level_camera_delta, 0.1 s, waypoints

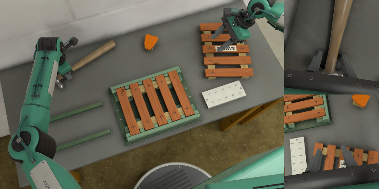R 291 907 542, -47 87 -16, -32 0 95, 48. L -318 1045 478, 0 100 -1, 59 -1 -80, 45. Base. Camera 1060, 0 94 34, 100 0 0

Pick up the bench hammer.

R499500500 L500500501500500500462 B500500500
